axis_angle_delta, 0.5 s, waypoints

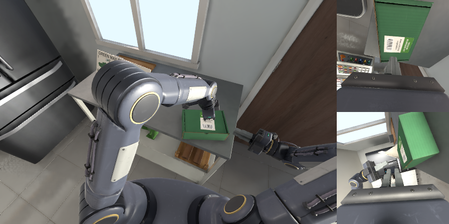R 408 -262 145, 46 88 -9, -17 -1 -98, 10. L 462 -137 172, 20 -32 -93, 98 9 18, 0. Base. Head 8 52. Camera 49 7 704, 61 9 -79, 14 -99 0

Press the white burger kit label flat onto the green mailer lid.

right position: -1.2 -2.0 2.7; rotation: -0.99 -0.11 0.01 0.2; gripper: 6.0
left position: -4.7 5.2 4.9; rotation: 0.46 0.11 0.88 0.1; gripper: 6.0
head: -0.1 -0.1
